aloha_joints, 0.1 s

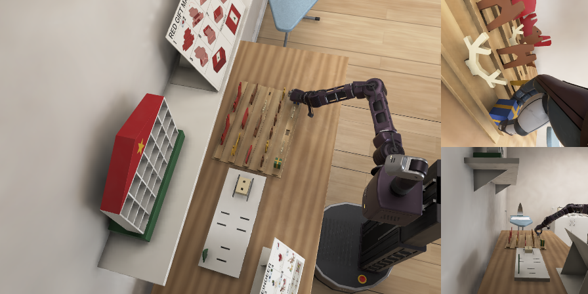R joints 98 82 -127 91 35 -41 41, 459 -546 50, -5 -50 -87, 100 -10 0, 28, tips 14 15 106, 17 56 105, 4 56 105, -10 71 103, -23 72 92. Torso joints 653. Base. Camera 475 559 1794, 16 -40 -90, -97 -22 -8
[1.711, 1.428, -2.208, 1.593, 0.617, -0.719, 0.717, 0.35, 0.014, 0.015, 0.106, 0.017, 0.056, 0.105, 0.004, 0.056, 0.105, -0.010, 0.071, 0.103, -0.023, 0.072, 0.092, 0.653, 0.000, 0.000, 0.000]

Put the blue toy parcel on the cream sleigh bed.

[1.723, 1.437, -2.203, 1.603, 0.628, -0.731, 0.697, 0.16, 0.015, 0.024, 0.105, 0.017, 0.050, 0.104, 0.003, 0.052, 0.104, -0.010, 0.071, 0.103, -0.023, 0.072, 0.092, 0.653, 0.000, 0.000, 0.000]
